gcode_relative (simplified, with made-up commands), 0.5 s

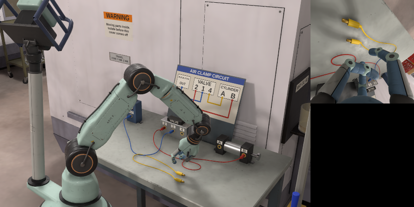R 400 -177 72, 2 43 -90, 3 90 43, 38, tips 0 28 102, 23 14 146, -23 14 147. Base. Camera -734 -939 958, 72 57 -40, 62 -78 -1

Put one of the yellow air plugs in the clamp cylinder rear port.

G91 G1 X-4.6 Y-9.8 Z-5.1 A0.1 B0.2 C0.3 S38.0
